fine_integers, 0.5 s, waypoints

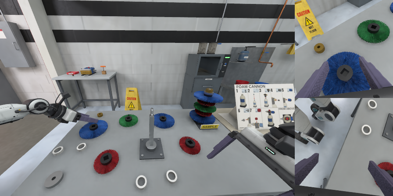R 357 -233 102, 0 39 -92, 92 37 16, 128. L 621 402 88, 65 -29 -71, -40 -92 1, 78. Base. Camera 162 9 468, 90 8 -43, 9 -100 0
35721,-23322,10209,-15759,-24121,-4913,12800,62060,40227,8832,27038,-5560,11196,7755,0,0,0

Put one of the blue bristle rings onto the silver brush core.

35696,-23351,10212,-15758,-24120,-4912,12800,62113,40530,3139,27085,-5734,11214,7755,-7,0,1
